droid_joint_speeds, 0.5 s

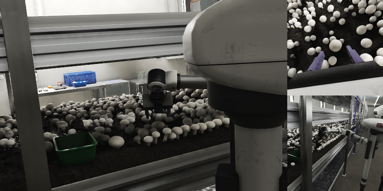R joints -13 103 -83 92 -121 92 83, 654 517 1099, 66 24 -71, 34 -94 0, 72. Torso joints 644. Camera -483 156 1380, 93 34 -16, 33 -94 -8

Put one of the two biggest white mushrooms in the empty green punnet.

[-0.06, -0.01, -0.03, -0.13, 0.00, 0.02, 0.00, 0.34, 0.000]
